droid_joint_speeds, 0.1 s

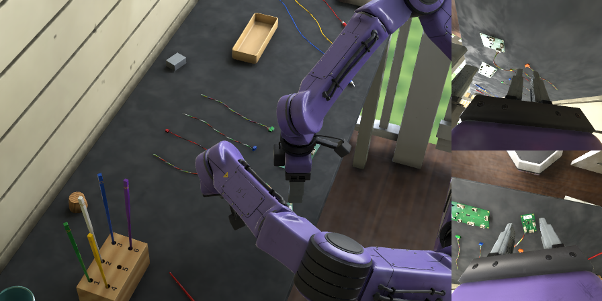R joints 133 4 57 96 -23 -78 69, 426 33 82, -1 -3 -100, -36 93 -2, 52. L joints 129 38 47 98 -25 -56 -17, 545 102 93, 11 -49 -87, 91 40 -10, 20. Torso joints 632. Camera 191 1020 1228, 25 -65 -72, -93 -37 0

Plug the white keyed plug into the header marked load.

done
